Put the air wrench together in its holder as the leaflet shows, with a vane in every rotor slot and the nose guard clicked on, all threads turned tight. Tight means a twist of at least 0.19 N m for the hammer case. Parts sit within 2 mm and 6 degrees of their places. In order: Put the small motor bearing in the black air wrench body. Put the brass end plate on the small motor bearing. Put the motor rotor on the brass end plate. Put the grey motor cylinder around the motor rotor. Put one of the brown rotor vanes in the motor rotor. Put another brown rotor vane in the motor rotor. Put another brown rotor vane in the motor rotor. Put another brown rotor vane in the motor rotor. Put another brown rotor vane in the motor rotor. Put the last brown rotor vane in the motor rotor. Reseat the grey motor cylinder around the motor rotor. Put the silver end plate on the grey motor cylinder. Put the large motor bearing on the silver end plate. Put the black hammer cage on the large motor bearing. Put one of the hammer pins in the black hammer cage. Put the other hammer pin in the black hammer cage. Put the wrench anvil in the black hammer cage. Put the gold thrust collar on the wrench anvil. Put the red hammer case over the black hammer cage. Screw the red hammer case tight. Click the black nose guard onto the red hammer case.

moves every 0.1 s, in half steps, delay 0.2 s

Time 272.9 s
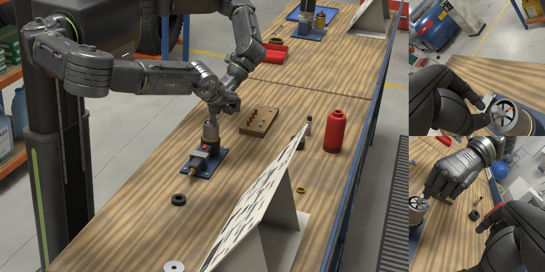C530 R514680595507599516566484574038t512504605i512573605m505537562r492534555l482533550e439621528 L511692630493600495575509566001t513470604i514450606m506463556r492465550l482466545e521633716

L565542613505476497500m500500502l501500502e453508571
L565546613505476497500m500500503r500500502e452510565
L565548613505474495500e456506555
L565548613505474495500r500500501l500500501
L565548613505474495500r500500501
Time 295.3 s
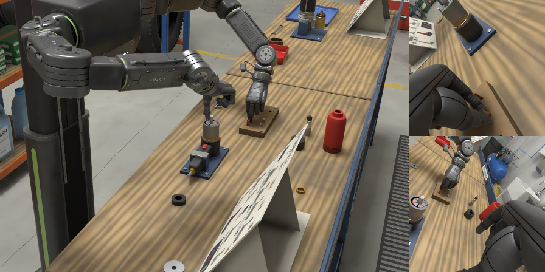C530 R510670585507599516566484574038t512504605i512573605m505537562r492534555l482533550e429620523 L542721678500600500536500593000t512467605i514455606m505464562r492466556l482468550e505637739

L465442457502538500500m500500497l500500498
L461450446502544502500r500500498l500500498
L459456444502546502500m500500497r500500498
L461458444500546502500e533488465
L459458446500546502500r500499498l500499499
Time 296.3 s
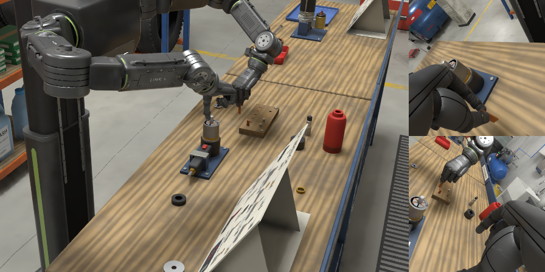C530 R510670585507599516566484574038t512504605i512573605m505537562r492534555l482533550e429620523 L530701661499600501577500564000t513467604i514455606m505463556r492466550l482466546e512632731

Re502504500 L459458446499548504500e536476437
Re502496502 L459458446500548502500e537462431
L459458446500546502500e535452419
L459458446500546502500e529444418
L459458446500546502500e526448413
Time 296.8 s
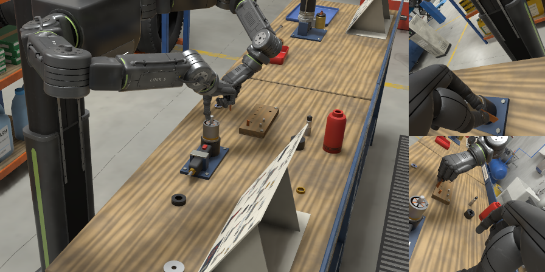C530 R510670585507599516566484573038t512504605i512573605m505537562r492534555l482533550e429620523 L522692649498600501594502534000t513467604i514455606m505463556r492466550l482466546e519628719

L459458446500546502500e520446412
L459460446500546502500e514450409
L459464446499546504500e510456410
L461484448499544504500e507466406
L464510451497542504500
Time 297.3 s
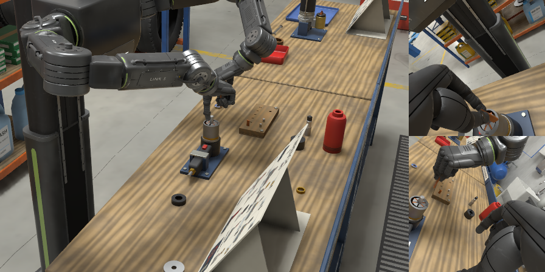C530 R510670585507599516566484574038t512504605i512573605m505537562r492534555l482533550e429619523 L513683637497600502600503501000t513467604i514455606m505463556r492466550l482466546e524617702

L470542462498532502500
L482568478
L491566492500508500500
L498544502
hold
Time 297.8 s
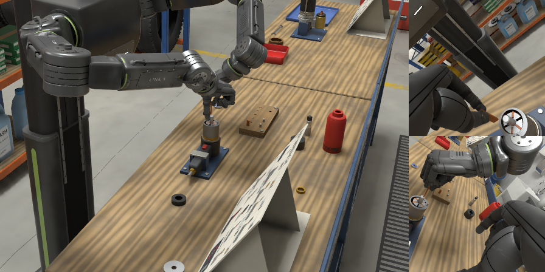C530 R509670585507599516566484573038t512504605i512573605m505537562r492534555l482533550e429619523 L507687628496600502596505474000t513467604i514455606m505463556r492466550l482466546e526615686

L498504502
hold
hold
L500500502498502502500e500500498
L501502504497502506500e500502498
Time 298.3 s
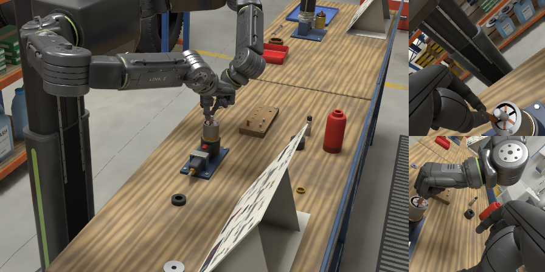C530 R509670585507599516566484573038t512504605i512573605m505537562r492534555l482533550e429619523 L507693628496600503596505473000t513467604i514455606m505463556r492466550l482466546e526619684

L499504504497502506500
L500506502
L498506502
L498508502
L498506502
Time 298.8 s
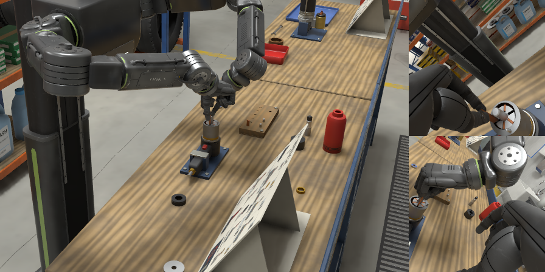C530 R510670585507599516566484574038t512504605i512573605m505537562r492534555l482533550e429619523 L507694628493600501596507472000t513467604i514455606m505463556r492466550l482466546e527619684

L498506502
hold
hold
hold
hold
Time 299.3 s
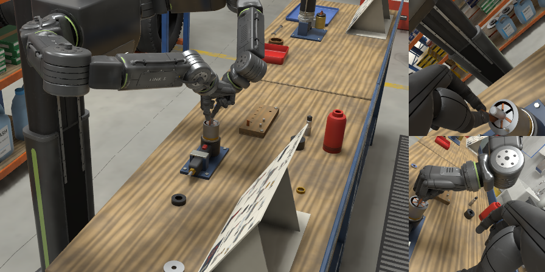C530 R510670585507599516566484573038t512504605i512573605m505537562r492534555l482533550e429619523 L507695628493600501596507472000t513467604i514455606m505463556r492466550l482466546e527620684

L498496502
L498494502
L500494500502496500500
L500496500502492498500
L500500502
L498504502
L498506502
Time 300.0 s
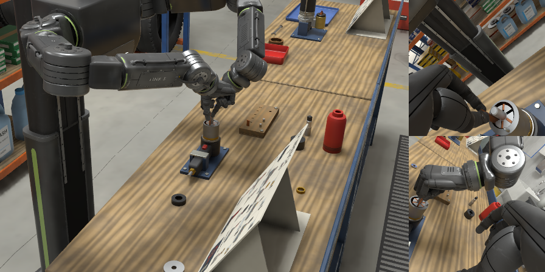C530 R510670585507599516566484574038t512504605i512573605m505537562r492534555l482533550e429619523 L507694628493600502596507474000t513467604i514455606m505463556r492466550l482466546e527620684

L498506502
hold
hold
hold
hold
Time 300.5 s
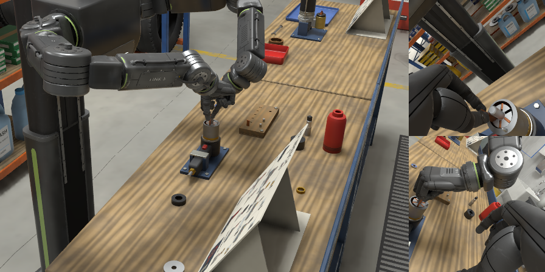C530 R510670585507599516566484573038t512504605i512573605m505537562r492534555l482533550e429619523 L507695628494600502597507475000t513467604i514455606m505463556r492466550l482466546e527620684

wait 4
L498504502502496500500
L498510500504494501500
L498520500506494499500
L498524500507496497500
L498524502
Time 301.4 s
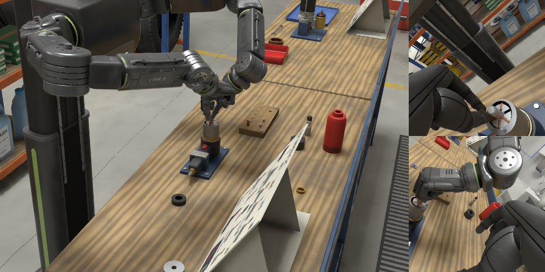C530 R510670585507599516566484574038t512504605i512573605m505537562r492534555l482533550e429619523 L507696628493600503597507477000t513467604i514455606m505463556r492466550l482466546e527621684

L498518502
L498512502
hold
L498500502500500500500
hold
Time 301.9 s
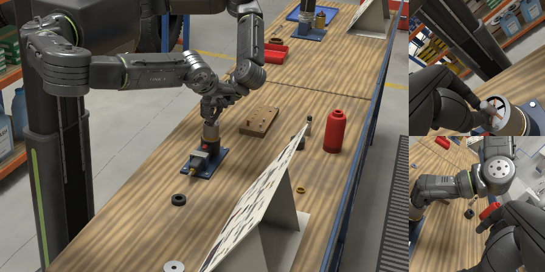C530 R510670585507599516566484574038t512504605i512573605m505537562r492534555l482533550e429619523 L507700628494600506598507479000t512467604i514455606m505463556r492466550l482466546e527623682

hold
Lt501496499i501504499
Lt500499500i500501500
Lt500501500i500499500
L498496502t500502500i500499500e499494494
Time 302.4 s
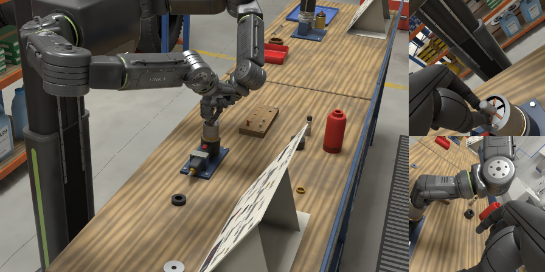C530 R510670585507599516566484573038t512504605i512573605m505537562r492534555l482533550e429619523 L507700628494600506598507479000t512467604i514455606m505463556r492466550l482466546e527623682

L498472502t500503500i500498500e498480500
L500442502500498500500t500503500i499497500e496466509
L508426514500488498500t500505500i499494499m500500502r500500502l500500501e494458531
L518430526500476498500m500500504r500501502
L526458539501466496500m500500504r500501503l500500501
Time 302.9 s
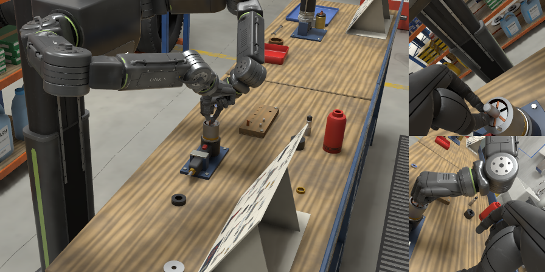C530 R510670585507599516566484573038t512504605i512573605m505537562r492534555l482533550e429619523 L507697628494600506598507479000t512470605i514453606m505463556r492466550l482466546e527620683

L532488546501458496500m500500504l500500501
L534512549501456496500m500500502r500500502l500500501
L536524551501454496500m500500502r500500502l500500501
L536530551501454496500m500500501l500500501
L536532549501454496500l501501503
